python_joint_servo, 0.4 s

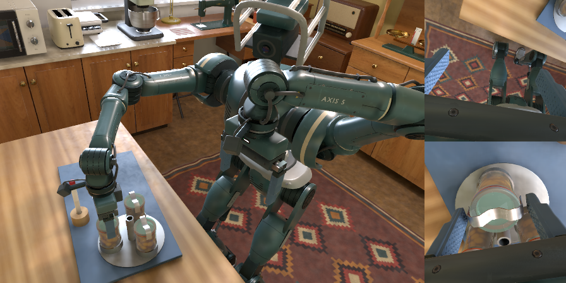R joints 97 12 -104 63 -78 82 65, 564 -62 110, 0 1 -100, -28 -96 -1, 75. L joints -24 139 50 96 135 -97 40, 398 242 385, 0 0 -100, 0 -100 0, 110. Torso joints 340. Base. Camera 798 526 818, -58 -57 -58, -73 68 7
right.servo_j([1.691, 0.211, -1.821, 1.099, -1.357, 1.423, 1.141])
right.gripper.move(0.075)
left.servo_j([-0.426, 2.424, 0.872, 1.669, 2.355, -1.695, 0.701])
left.gripper.move(0.110)
torso.move(0.340)
base.move(0.000, 0.000, 0.000)

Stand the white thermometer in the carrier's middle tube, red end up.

right.servo_j([1.748, 0.216, -1.794, 1.095, -1.327, 1.485, 1.134])
left.servo_j([-0.426, 2.423, 0.871, 1.671, 2.355, -1.694, 0.701])
